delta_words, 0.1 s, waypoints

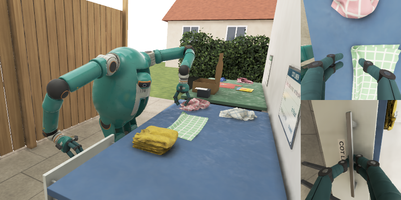R -319 549 901, 82 38 -42, 34 -93 -16, 0, tips 0 -5 144, 12 1 145, -12 1 144. L 237 386 1380, 2 100 1, 88 -1 -47, 36, tips 0 27 145, 12 -26 147, -12 -26 146. Base. Camera 1290, 1 26 97, 100 -4 0

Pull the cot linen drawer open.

R left 29 away 16 tipaway 3 tipleft 5t500519488i500484491m500486492 L up 1 away 1 ccw 1 open 1t500500500i500499500m500499500 B500500500
